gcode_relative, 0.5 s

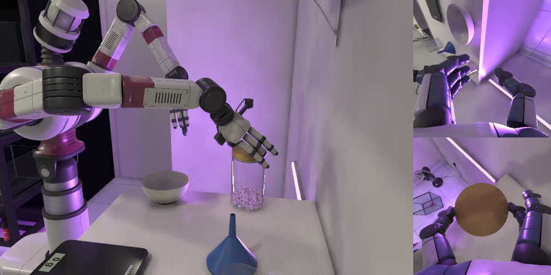R 740 -114 177, 42 49 -76, 77 -64 0, 93, tips 0 -58 144, 23 79 144, 0 53 147, -23 79 144. L 484 116 174, 26 -65 -72, 0 74 -67, 45, tips 0 33 145, 23 -31 146, 0 -31 146, -23 -31 147. Camera 782 -1002 487, -18 94 -29, 98 18 0

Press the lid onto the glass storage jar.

T1 G91 G1 X0.0 Y0.0 Z0.0 A0.0 B0.0 C0.0 S126.1
T1 M100 (thumb) 0.0 -17.4 1.6
T1 M100 (index) 0.0 16.0 -9.3
T1 M100 (middle) 0.0 22.7 -1.0
T1 M100 (ring) 0.0 16.0 -9.3
